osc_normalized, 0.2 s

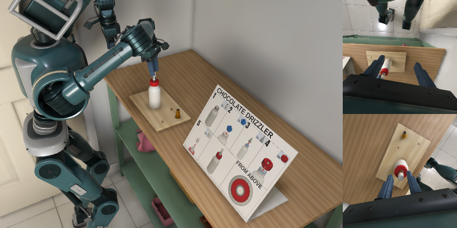R 447 37 205, 11 -10 -99, -64 -77 0, 34. L 276 88 309, 0 0 -100, 0 100 0, 76. Base. Camera 103 -1169 965, 26 73 -63, 94 -33 0

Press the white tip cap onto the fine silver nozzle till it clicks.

[-0.005, 0.008, 0.144, 0.000, 0.000, 0.000, 0.37, 0.000, 0.000, 0.000, 0.000, 0.000, 0.000, -0.39, 0.000, 0.000, 0.000]
